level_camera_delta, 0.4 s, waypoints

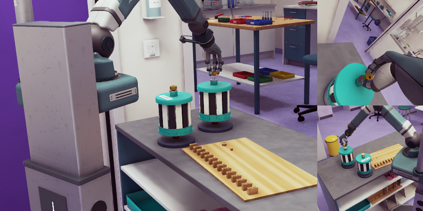R 202 386 1970, 0 100 0, 64 0 77, 19, tips 16 30 124, 21 62 125, 4 65 125. Base. Camera 628, -2 25 97, 100 6 0

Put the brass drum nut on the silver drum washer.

R497509500500497497485t501513496i499493498m500494498
